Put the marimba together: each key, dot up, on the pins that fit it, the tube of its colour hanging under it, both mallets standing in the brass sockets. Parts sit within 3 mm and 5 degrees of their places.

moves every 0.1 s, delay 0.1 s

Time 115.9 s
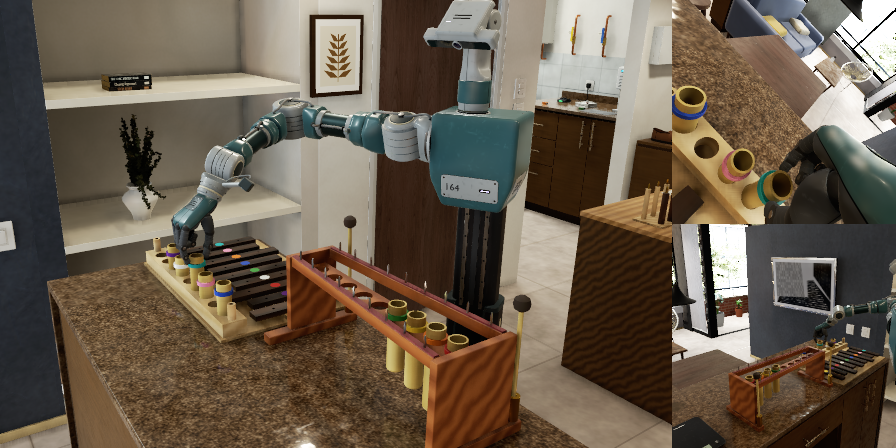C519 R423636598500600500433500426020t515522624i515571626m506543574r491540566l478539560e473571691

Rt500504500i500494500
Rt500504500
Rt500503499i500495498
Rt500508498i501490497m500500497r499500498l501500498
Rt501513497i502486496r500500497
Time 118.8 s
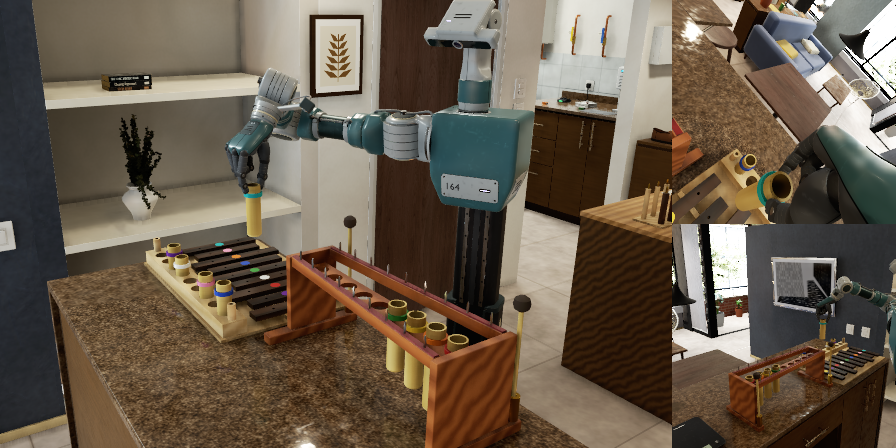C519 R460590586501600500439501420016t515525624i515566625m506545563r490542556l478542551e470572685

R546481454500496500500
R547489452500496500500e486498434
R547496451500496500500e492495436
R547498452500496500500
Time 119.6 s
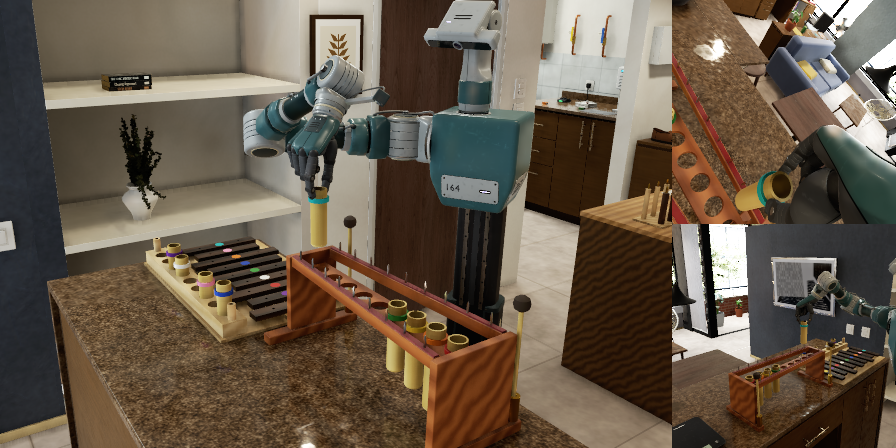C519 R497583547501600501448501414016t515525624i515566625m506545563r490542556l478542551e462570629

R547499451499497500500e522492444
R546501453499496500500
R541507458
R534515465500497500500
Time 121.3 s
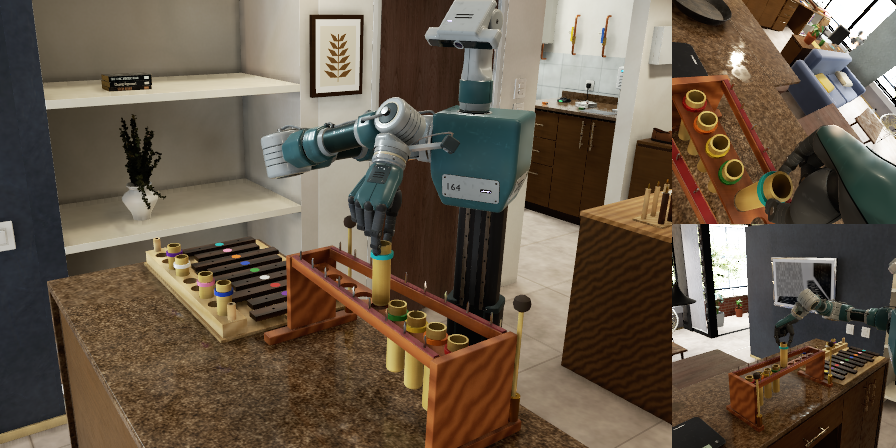C519 R524598518501600500454501411016t515525624i515566625m506545563r490542556l478542551e476575595

R502505500
R502505501e497500501
R502503501
hold
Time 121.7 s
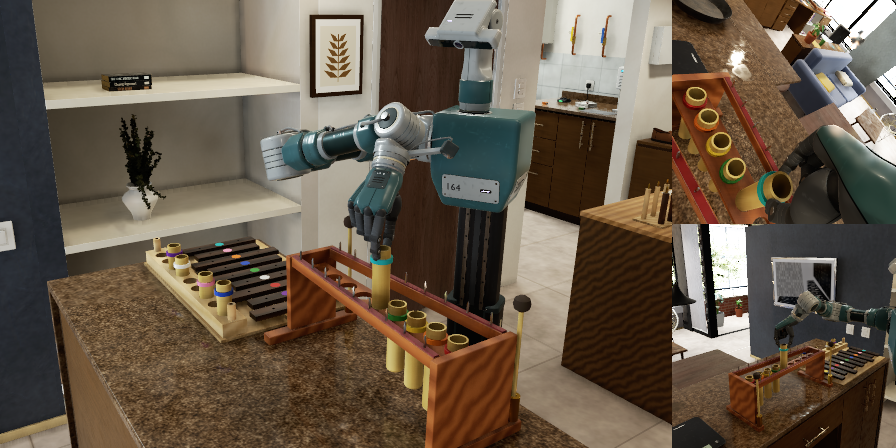C519 R524601518501600500454501411016t515525624i515566625m506545563r490542556l478542551e476576595

hold
R502508500
R502517500
R501527501
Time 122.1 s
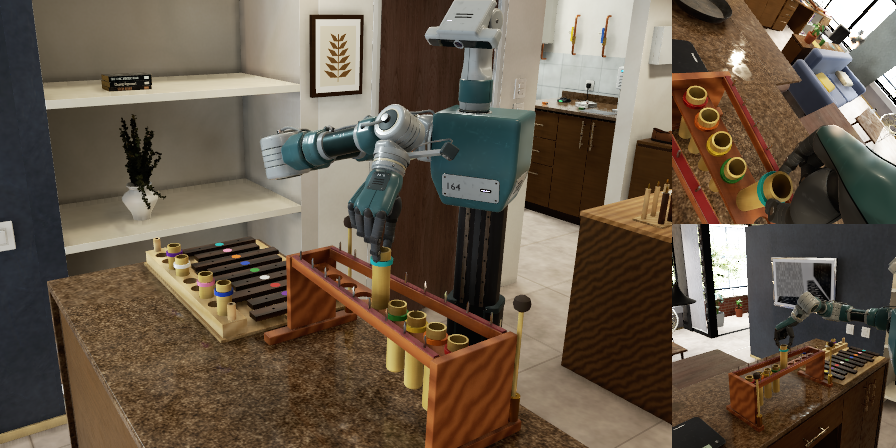C519 R524601518501600500454501411016t515525624i515566625m506545563r490542556l478542551e476576595

R501532501
R501534501499500501500
R502530500
R502523500
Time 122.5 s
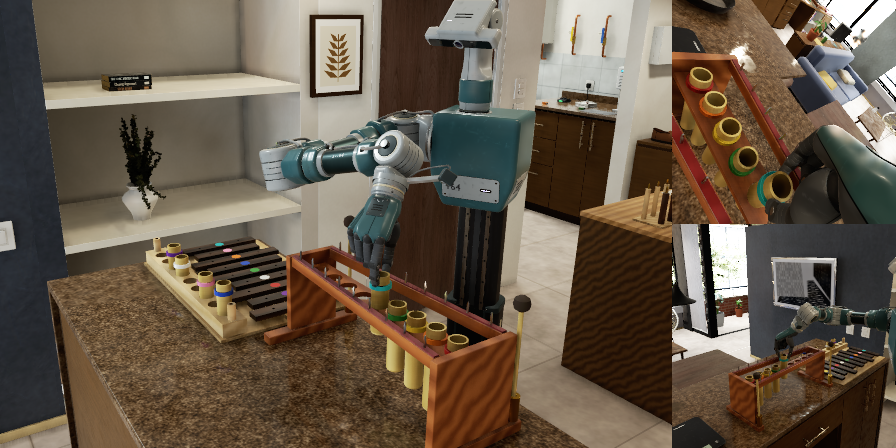C519 R523613518501600500454501411016t515525624i515566625m506545563r490542556l478542551e475583597

R502515500t500510498i502490498r500501500
R502508501t500503499i501497499
Rt500499500i500501500r500499500
Rt500499500r500499500
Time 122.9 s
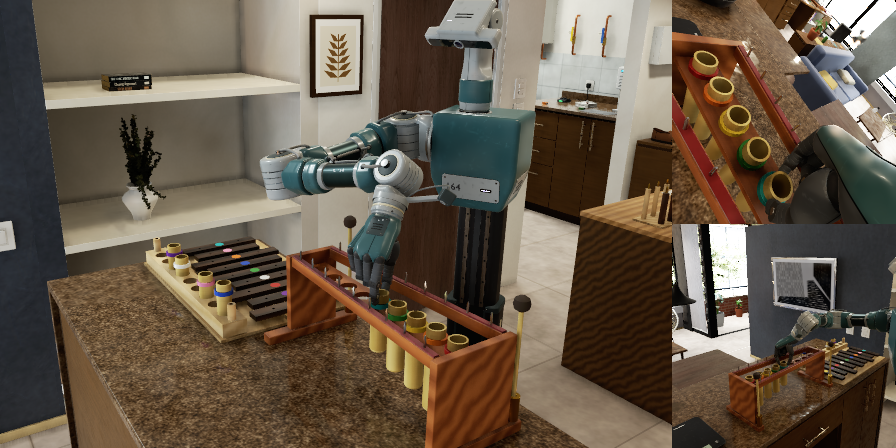C519 R524622518501600500455500411016t515524624i515566626m506545563r490543556l478542551e475587598

Rt500498500i499502500
Rt501498500i500502500
Rt500496500i500506500m500500502r500500501l500499501
Rt500497500i500505500m500499506r500499504l501497503
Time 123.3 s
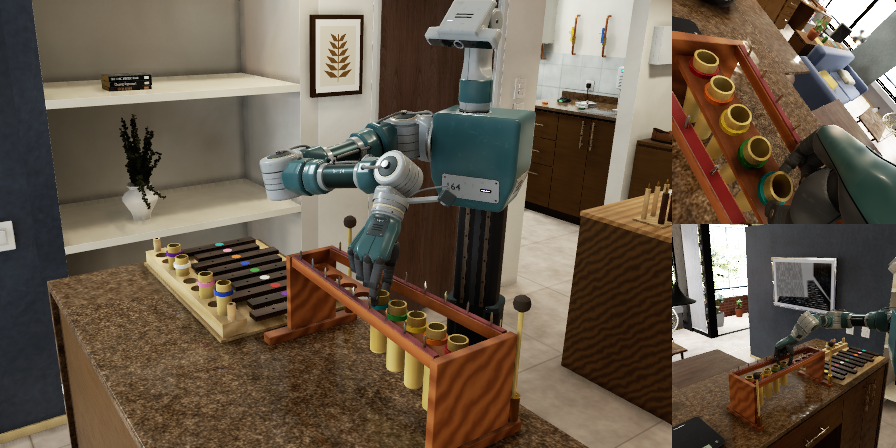C519 R524622518501600500455500411019t515522624i515569626m506545563r490542556l478542551e475587598

Rt500499500i500503500m500498507l500499504
Rm500499507r500499507l500499503
Rm500500505l500499505
Rm500500502l501499504
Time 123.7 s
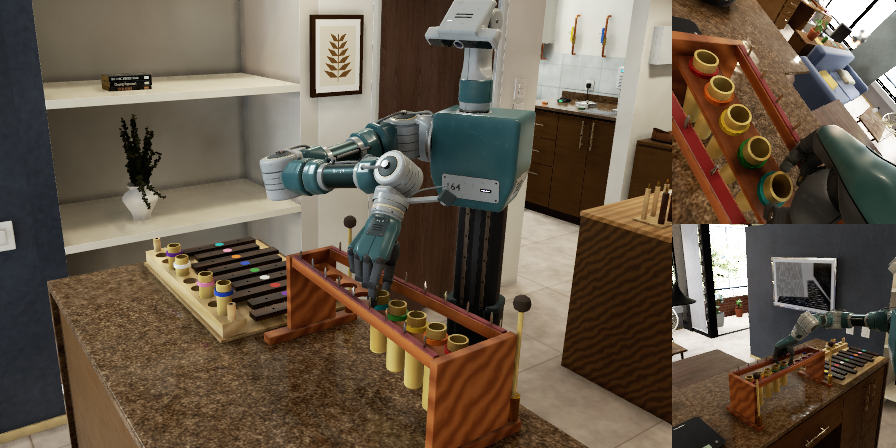C519 R524622518501600500454500411023t515520624i515573626m506543570r490540561l478540554e475587598

Rm500500502r500500502l501500504
Rr500500502
hold
R501498501m500501501e499495500
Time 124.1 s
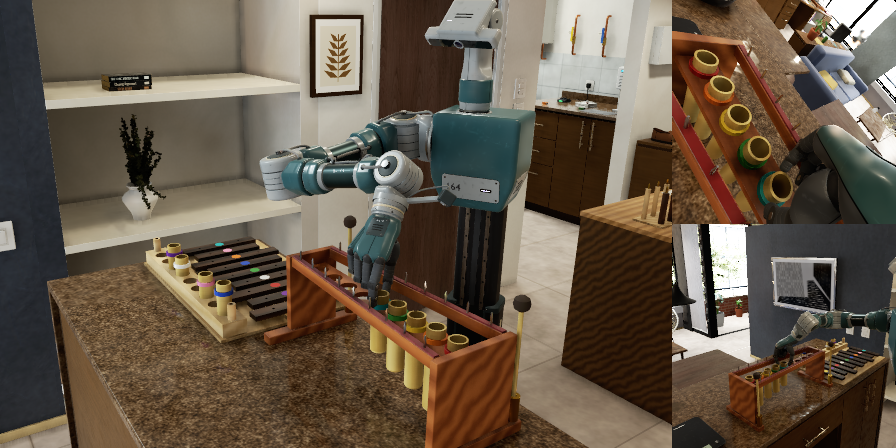C519 R524622518501600500455500411023t515520624i515574626m506543574r490540566l479539559e475587598

R501488500
R501476500
R502464501
R498460504t500498500i500502500
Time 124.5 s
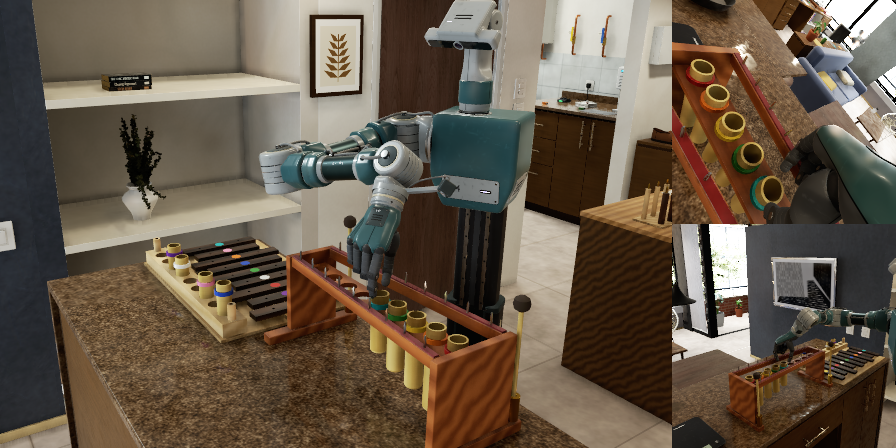C519 R523616518500600500454500411023t515520624i515574626m506544574r490540566l479539559e475584598

R481467513501501501500t500497500i500503500
R463481524
R451492532500502500500e473497549
R448497534500502500500
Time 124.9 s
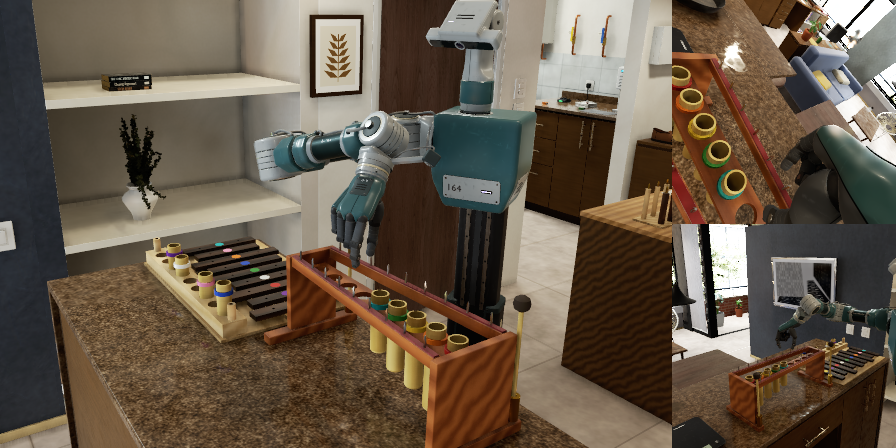C519 R516605522500600500454500411027t515518624i515576626m506544574r490540566l479539559e471579603

R448499533500503500500
R449500532501503500500
R449500532
R448500533500502500500
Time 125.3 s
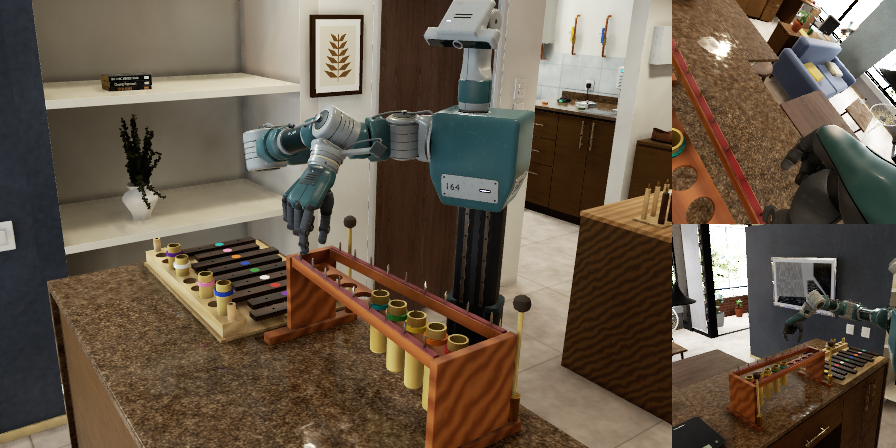C519 R493604536500600500450500413028t515517624i515576626m506544574r490540566l479539559e462579625

R448500534500503500500
R448499534500503500500e498495553
R448500533500503500500
R448501533500503501500
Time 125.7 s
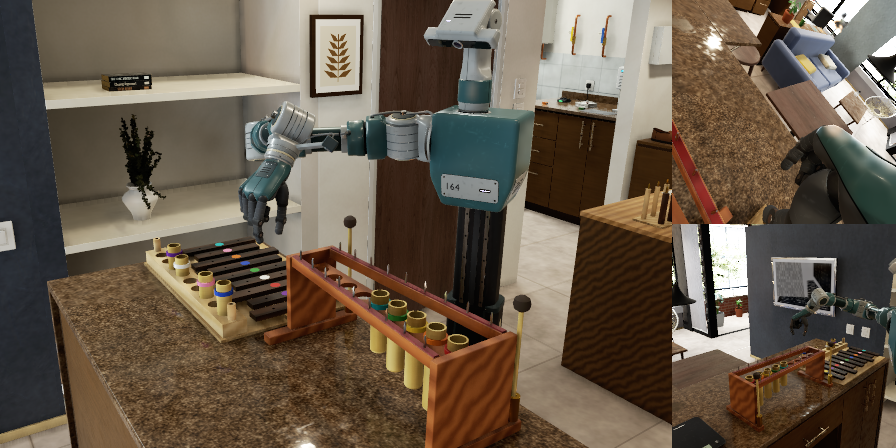C519 R469604551501600500447501415028t515517624i515576626m506544574r490540566l479539559e460579647

R450507533
R453515531500502500500
R467531524500502500500
R481544516
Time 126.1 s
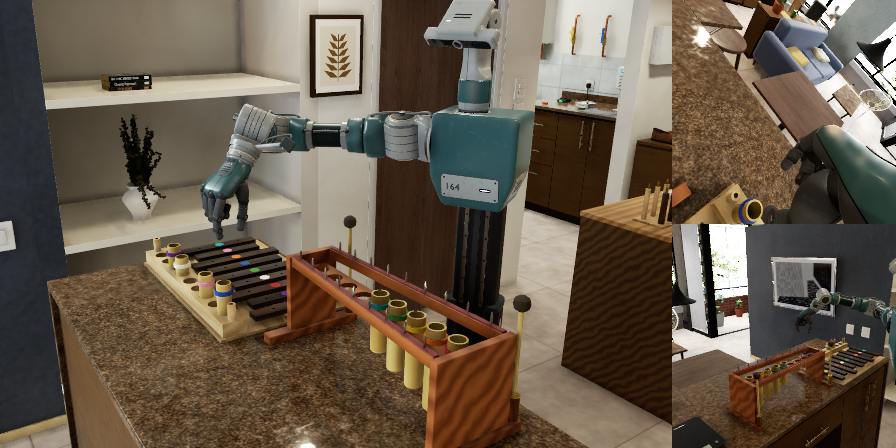C519 R448609564501600500444501417028t515517624i515576626m506544574r490540566l479539559e462577664

R494548508
R499543504
R501533501
R501524501
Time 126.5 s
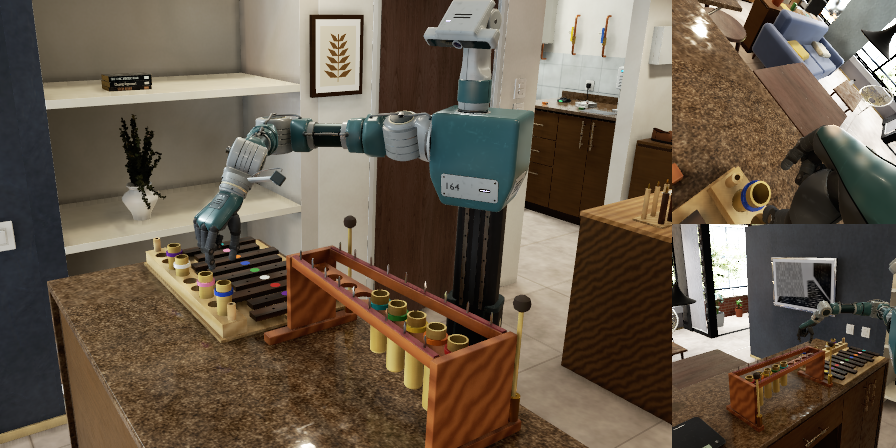C519 R444626567501600500444501417028t515517624i515576626m506544574r490540566l479539559e464579671

R502512501
hold
hold
hold
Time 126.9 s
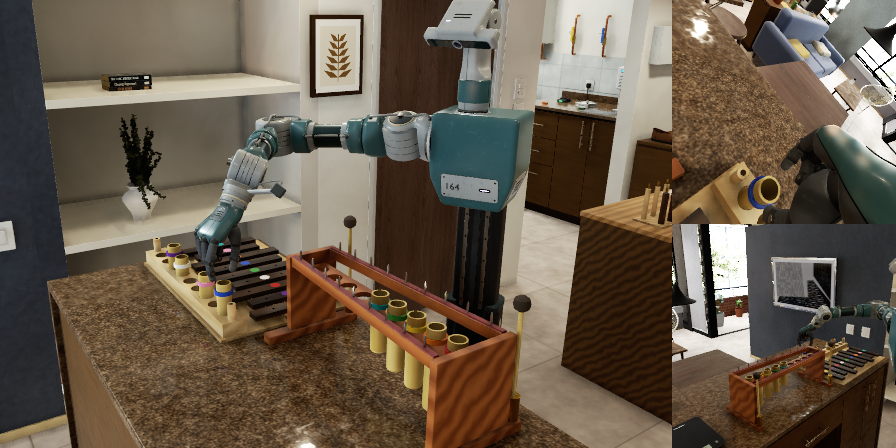C519 R444632567500600500444500417028t515517624i515576626m506544574r490540566l479539559e464580671

R502507500
R501515499
R501519500
R502515500
R503508500
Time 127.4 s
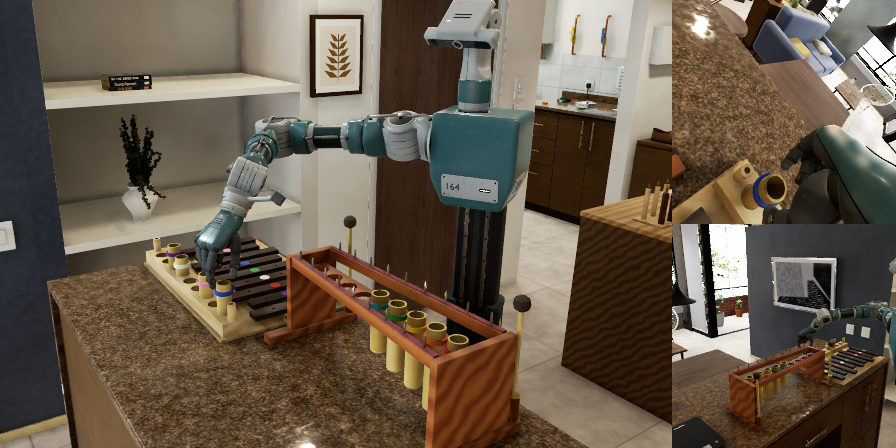C519 R444637567500600500444501417028t515517624i515576626m506544574r490540566l479539559e464581670

R502502500
hold
Rt500503500i500496499
Rt500505500i500494499
Rt500505500i500495500
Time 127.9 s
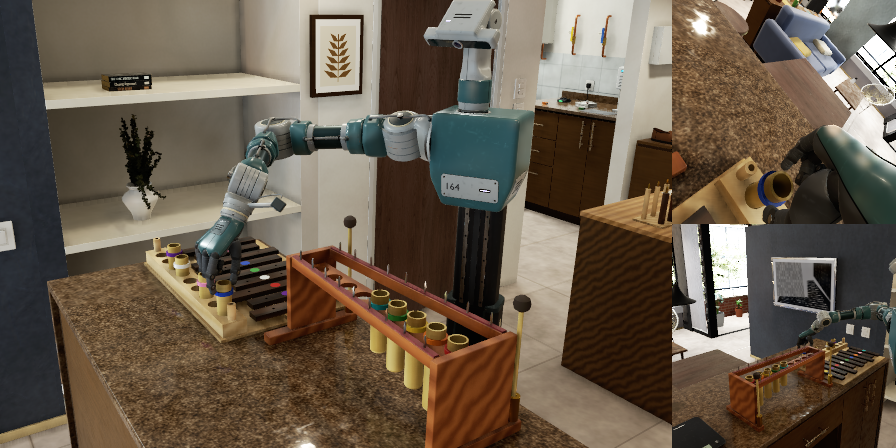C519 R444639567500600500444501417027t515518624i515576625m506544574r490540566l479539559e464581670

Rt500504500i500496500
Rt500504500i500496500
Ri500495500
Rt500504500
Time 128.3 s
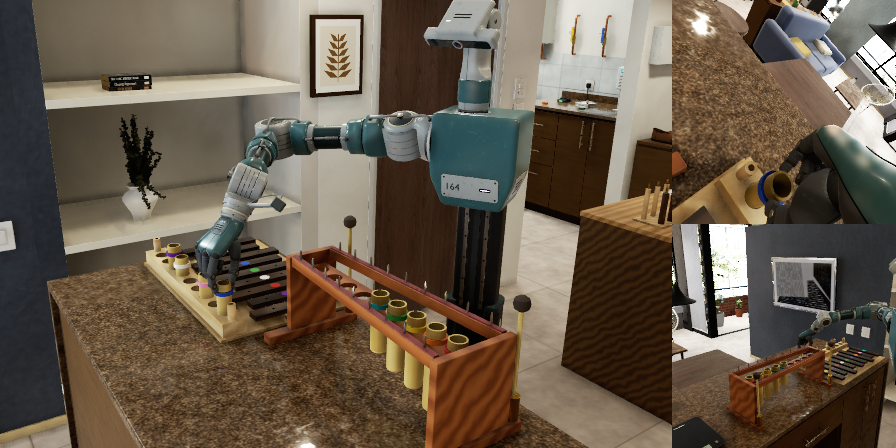C519 R444639567500600500444500417019t515523624i515570625m506544574r490540566l479539559e464581670

Rt500501500i500499500
Rt501506499i501494499m500500498r500500499l500500499
Rt501511497i502489497m500500497r500500497l500500497
R502498501t501512497i502488497m500500497
R502492501t501513497i501487497m500500497r500500497
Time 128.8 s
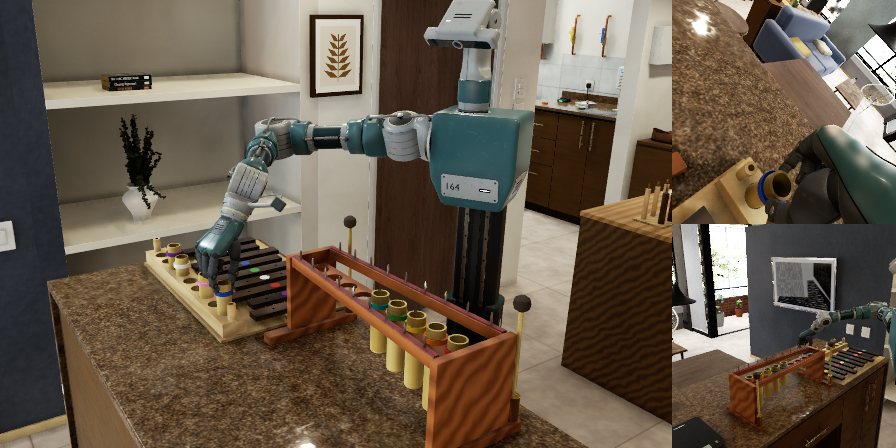C519 R444639567500600500444500417016t515525624i516568625m506544573r490540565l479539558e464581670

R502483501t501513497m500500497r500500497l501501498
R502477500m500500497l501501498
R502475500m500500497r500500497l501501498
R502478501m500500497r500500497l500500498
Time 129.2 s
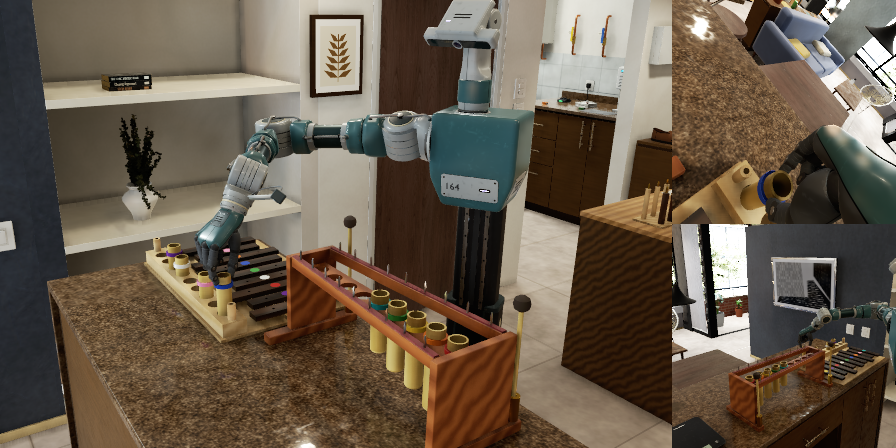C519 R444634567500600500444500417015t515525624i515567625m507544569r491540561l479540555e464580671

R502482501
Rm500500497r499501497l500500498
R501496500
hold
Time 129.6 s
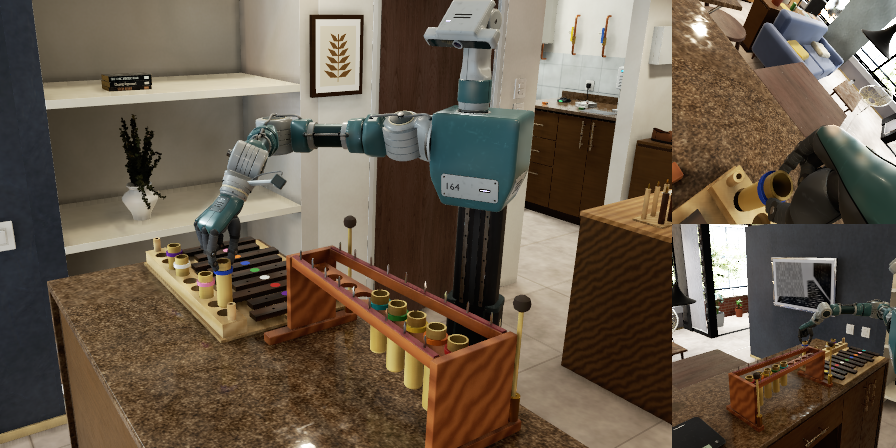C519 R445627567500600500444500417015t515525624i515567625m507544566r490540558l479540553e464579671

Rm500501498r500501499l500501499
R503498502
R510493506
R519487510r500502499
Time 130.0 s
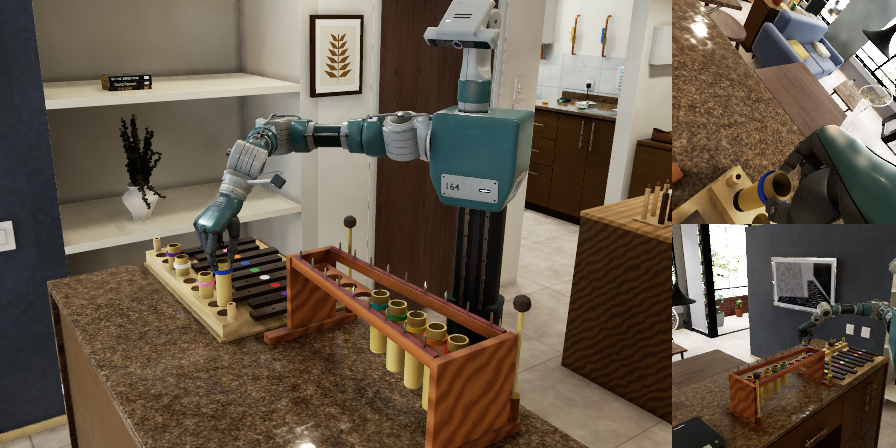C519 R444627567500600500444500417015t515525624i515567625m507545563r490541557l478541552e464579671

R528480515499499500500
R533475518499498500500
R533465517
R530456512499499500500
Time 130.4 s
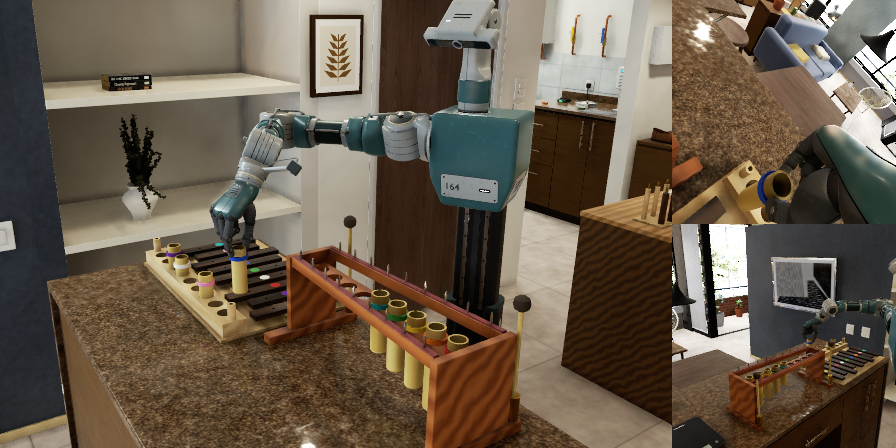C519 R454620573500600499445499416016t515525624i515567625m507545563r490543556l478542551e466576677

R526447507
R525443502500498500500
R530446493
R536454483501498499500
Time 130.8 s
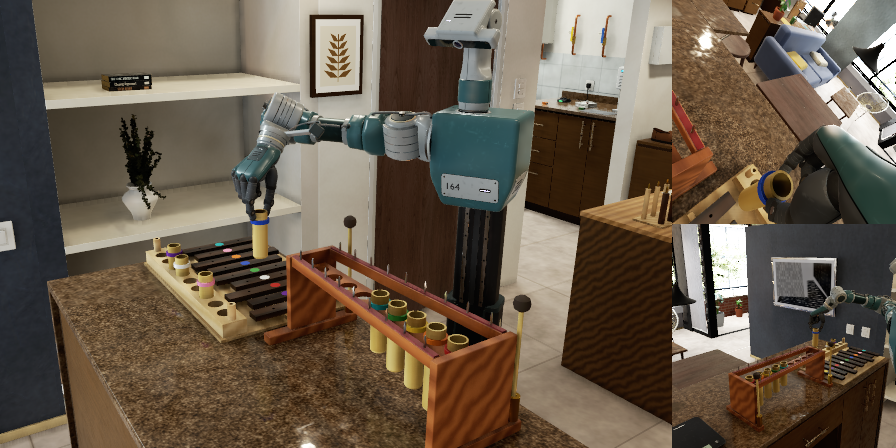C519 R464600576499600498446498416016t515525624i515567625m507545563r490543556l478542551e466574677

R542469470501498499500
R545483460500497500500
R547494455500497500500
R547498455500498500500
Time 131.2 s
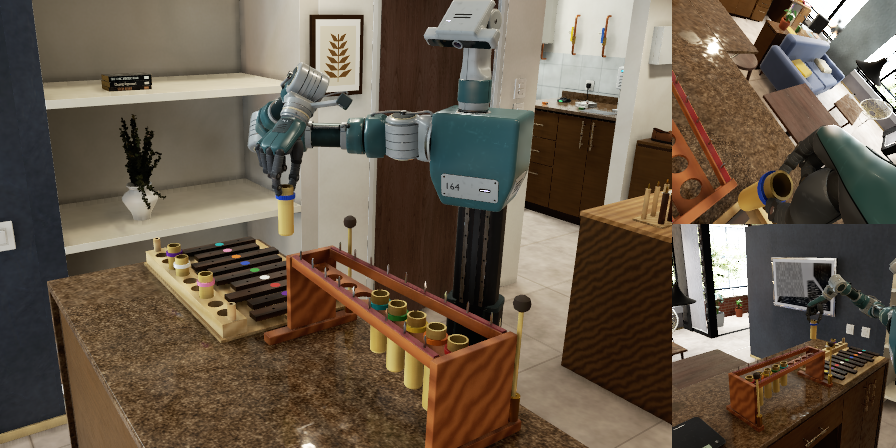C519 R480586566500600498449498414016t515525624i515567625m507545563r490543556l478542551e460576654

R547499456500498500500
R547499456500497500500
R546499456500497500500
R545501457
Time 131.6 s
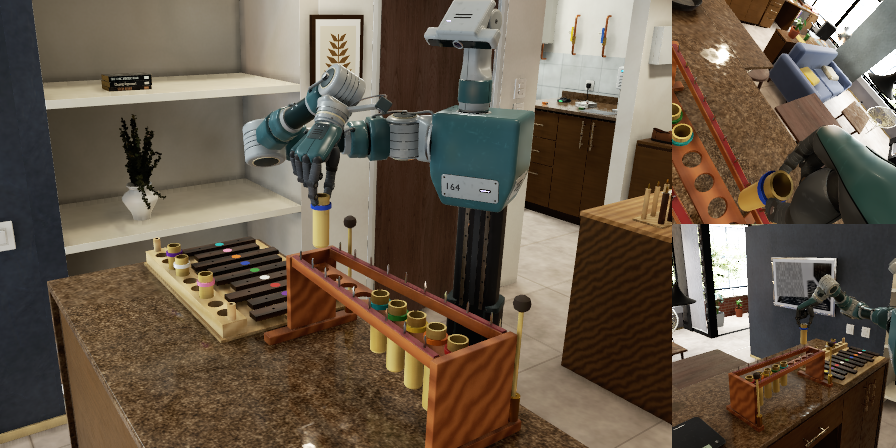C519 R496586549500600498451499413016t515525624i515567625m507545563r490543556l478542551e462576625

R540508462499498500500
R532517470499498500500
R520524482
R511527492e498492503
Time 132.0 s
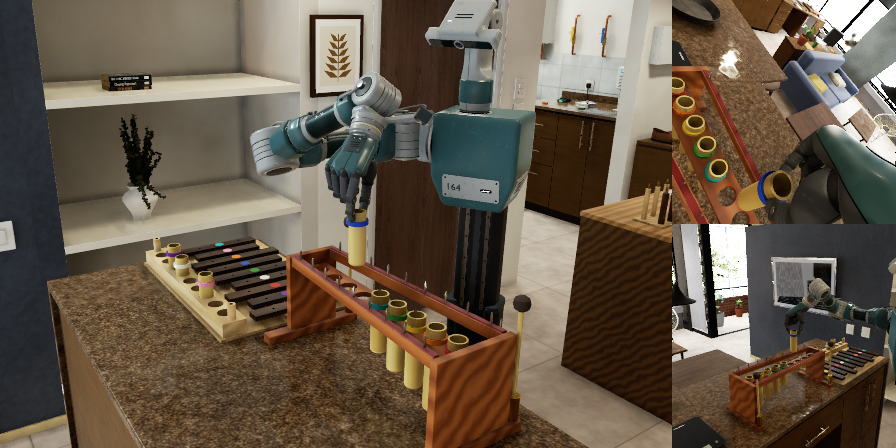C519 R514589531500600498454499411016t515525624i515567625m507545563r490543556l478542551e470576605

R505525498t500513497e494489510
R502519501e496499508
R502512500
hold
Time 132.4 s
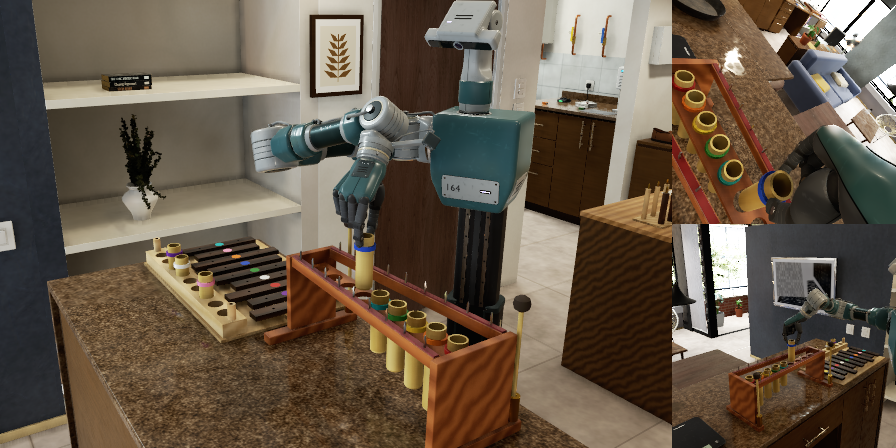C519 R517599529500600498455498411016t514525624i515567625m507545563r490543556l478542551e469576606

R502500500
hold
hold
hold
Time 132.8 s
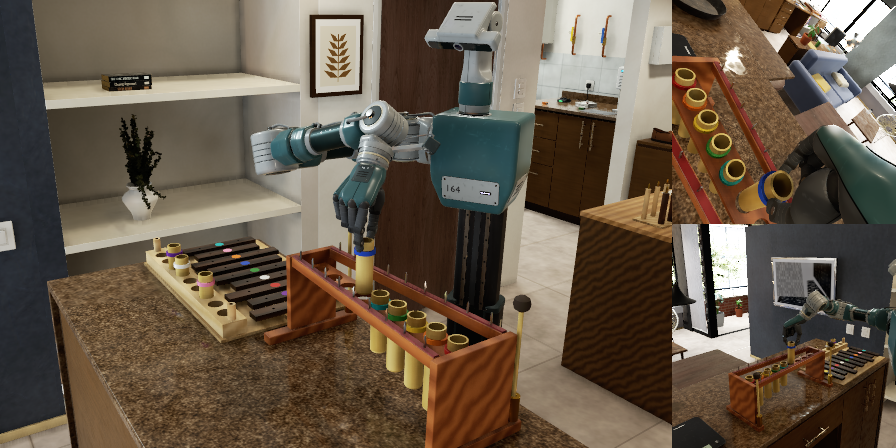C519 R517601528500600498455498411016t514525624i515567625m507545563r490543556l478542551e469576606

R501502501
R502505501
R502506501
R502505500
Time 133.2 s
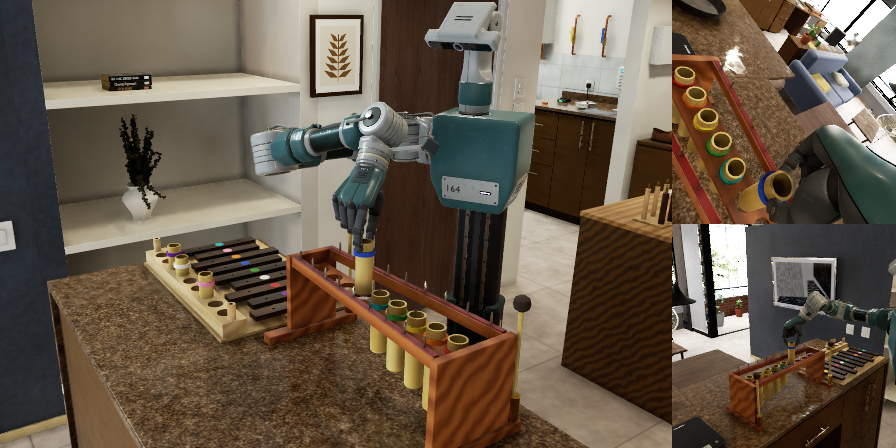C519 R517602529500600498455498411016t514525624i515567625m507545563r490543556l478542551e469577607

R502505500
R502505500
R502503501
hold
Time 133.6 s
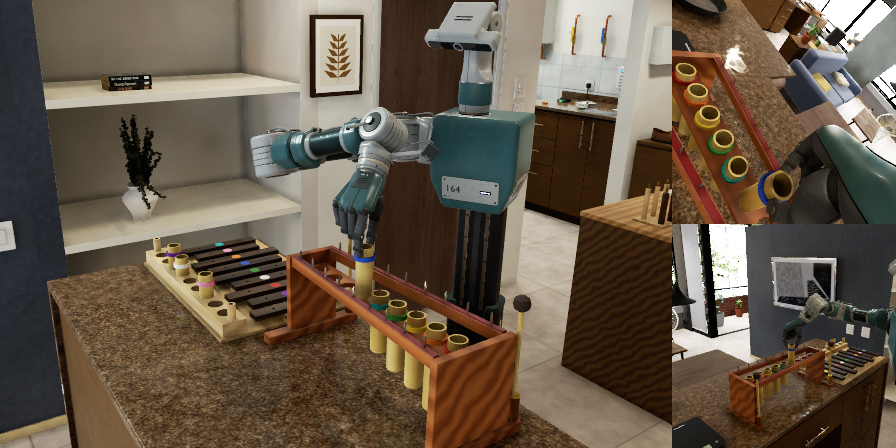C519 R517604529500600498455498411016t514525624i515567625m507545563r490543556l478542551e469578607

hold
hold
R502511500
R502523500
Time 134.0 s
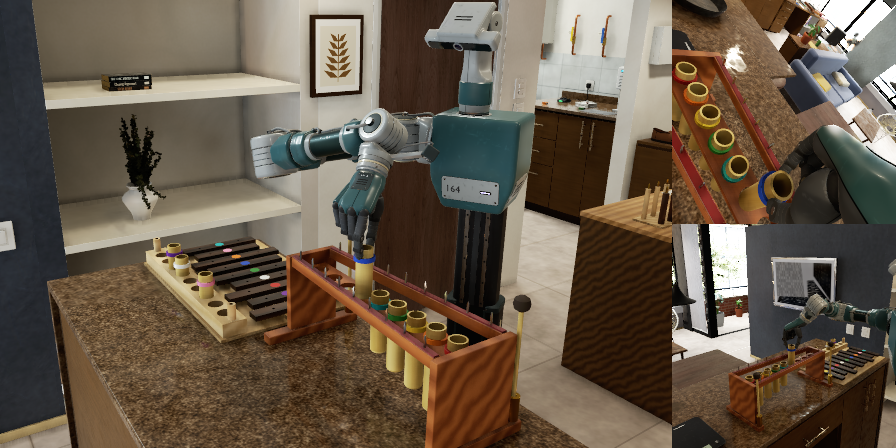C519 R517604529500600498455498411016t514525624i515567625m507545563r490543556l478542551e469578607

R502533501
R501535501
R501530500
R502521500499500500500t502509498i502490497
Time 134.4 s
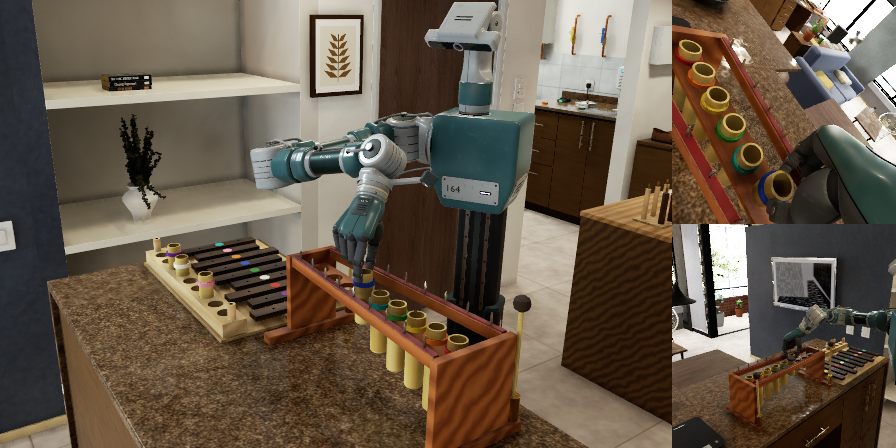C519 R517618529500600498455499411016t514525624i515567625m507545563r490543556l478542551e469585609

R502511500t501503499i501497499
R502504501t500499500i500501500
Rt499499500i499502500
Rt500498500i500502500
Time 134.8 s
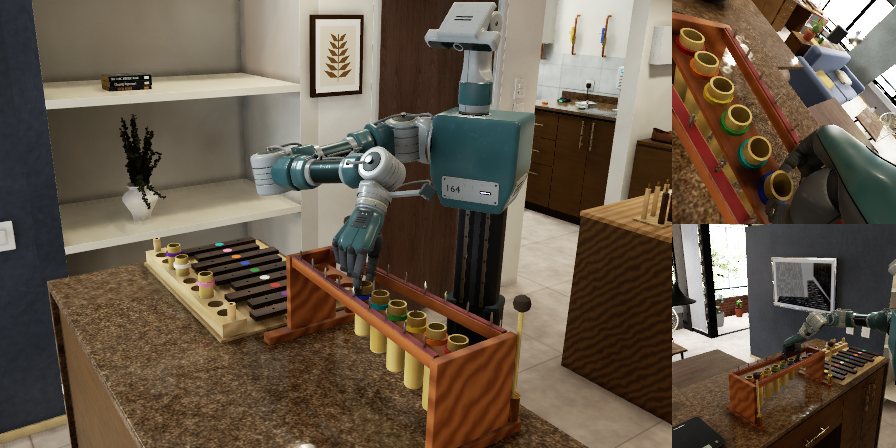C519 R517622529501600497455498411018t514524624i515569625m507545563r490543556l478542551e469588610

Rt500498500i500502500
Rt500496500i500503500
Rt500498500i500503500m500499503r500498502l500499502
Rm500499506r500499504l501497503
Rt501500500m500500507r500497505l500498505
Rm500500506r500499506l500499503
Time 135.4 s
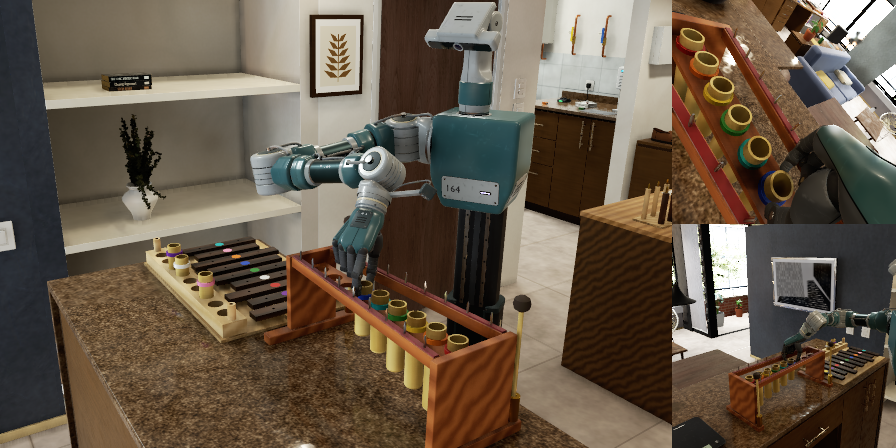C519 R517622529501600497455498411023t514521624i515573625m507544565r490542558l478540553e469588610

Rm500500505l500500502
Rm500499504r500500504l501500502
Rm500500502
Rm500500502r500500502
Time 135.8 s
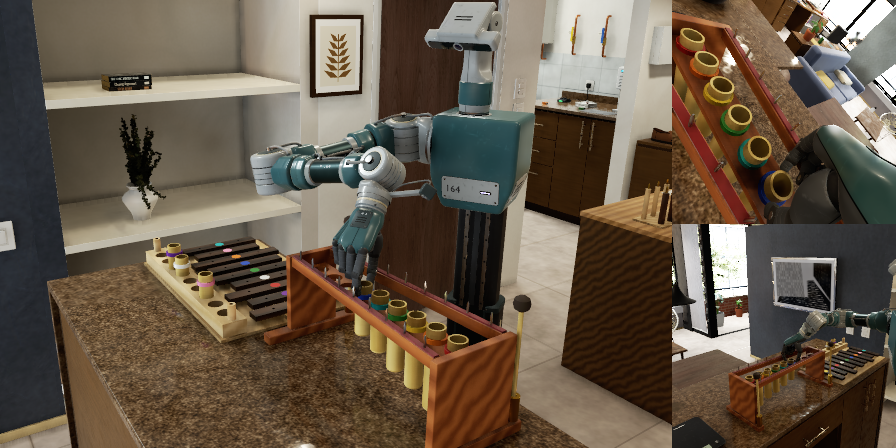C519 R517622529501600497455498411023t515521624i515573625m507543573r490540564l479539557e469588610

R502497500l500500502
R502487500e500491499
R501475501501500501500e499484498
R500463502502500501500e500479495
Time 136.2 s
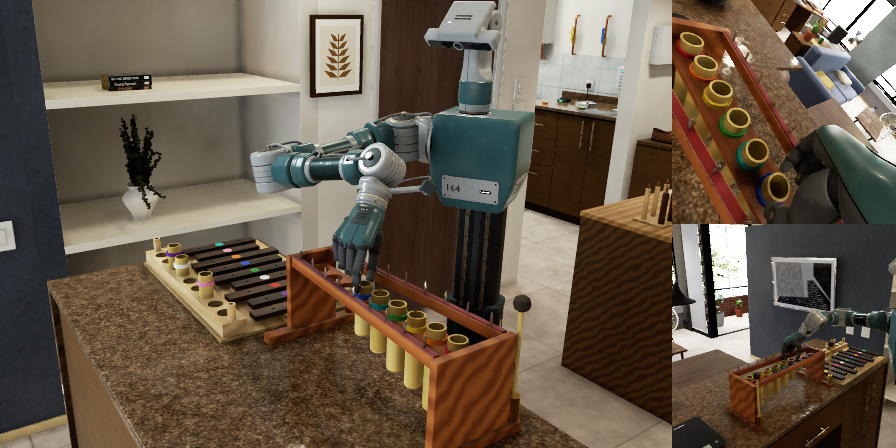C519 R517618528501600497455498411023t515521624i515573625m507543574r490540566l479539559e469587609

R496459505t500497500i500503500e499479498
R478467515501502500500e491484518
R459482528501504500500e484492540
R447494536501505500500e481499555
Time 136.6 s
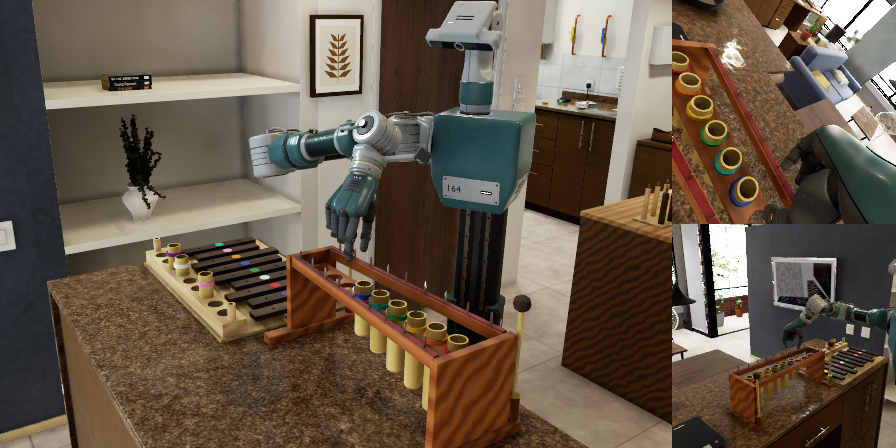C519 R513606531500600499454499411026t515519624i515575625m507544575r490540566l479539559e467579611

R446499538500505500500e484501560
R447501537500505500500e489499561
R448499536500505500500
R447499535501505500500
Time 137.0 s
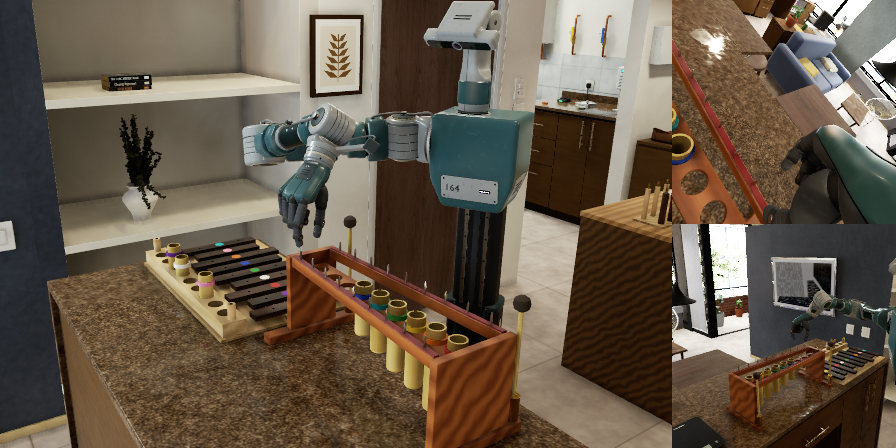C519 R488604548500600500447500415027t515518624i515576625m507544575r490540566l479539559e460578635

R446501536501506500500
R446500537500506500500
R447501539500505500500
R449503541500505501500
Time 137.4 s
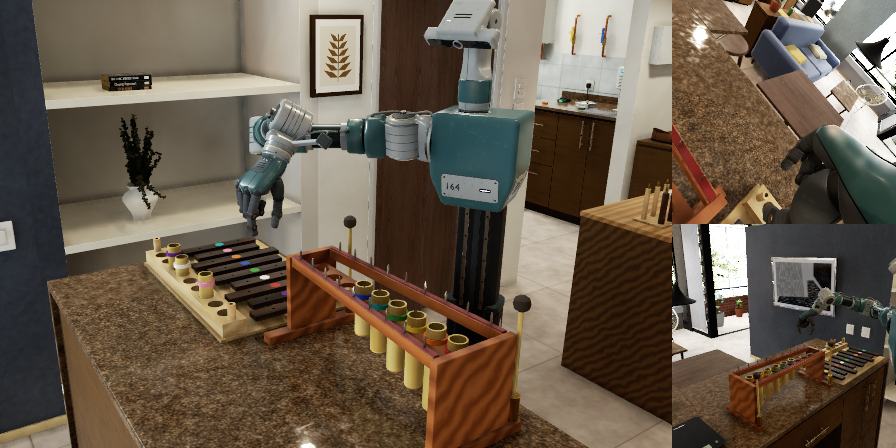C519 R465605562501600500440501420027t515518624i515576625m507544575r490540566l479539559e461577658

R452507543500505501500
R455509545500505500500
R457511547500505500500
R459514548500505501500
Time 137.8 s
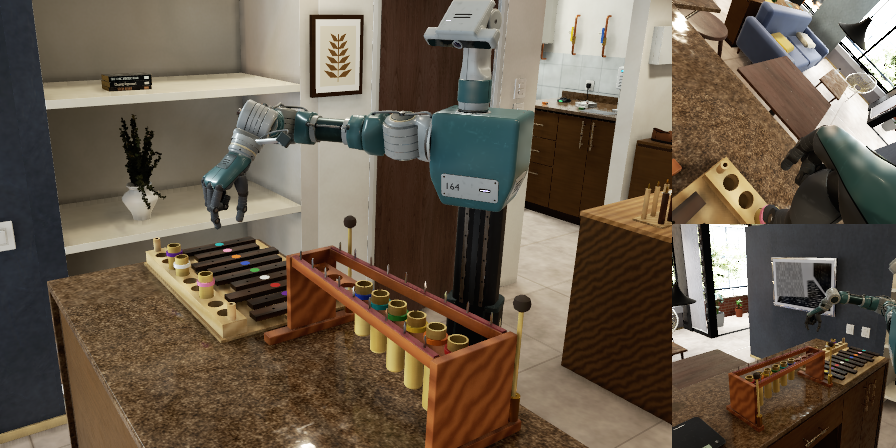C519 R447607578501600500436501423027t515518624i515576625m507544575r490540566l479539559e466574678

R460515549500505501500e520491536
R460515550500505500500e520494532
R460514550500505500500
R460515549500505500500
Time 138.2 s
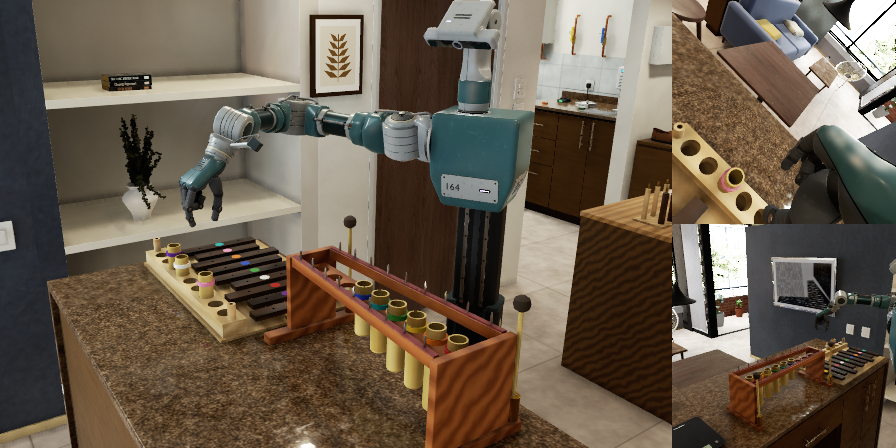C519 R427614600501600500430501429027t515518624i515576625m507544575r490540566l479539559e474570693

R461516549500505501500
R461516549500505501500
R463517546500505501500
R471523536500504500500
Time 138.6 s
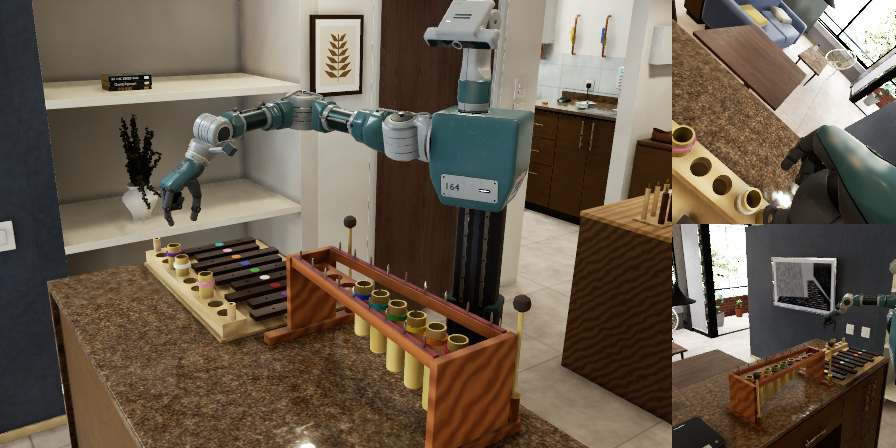C519 R410621620500600500425500434027t515518624i515576625m507544575r490540566l479539559e480568700

R481530525500503500500
R491530512
R497524504
R501513500
